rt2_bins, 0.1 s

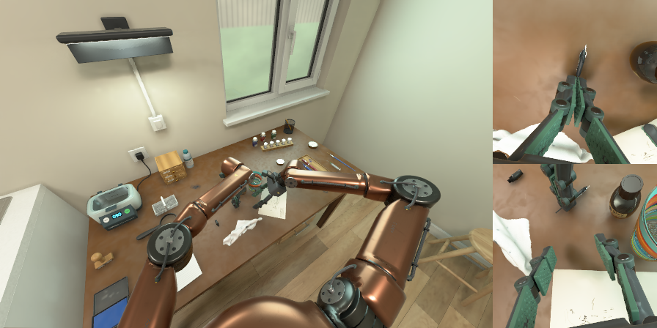R 573 -341 808, 29 49 -82, 87 -50 1, 60. L 627 -250 772, -5 0 -100, -2 -100 0, 0. Camera 198 -44 1532, 61 -38 -70, -53 -85 0

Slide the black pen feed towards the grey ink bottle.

0 128 128 128 128 128 128 144 128 128 127 128 128 128 255
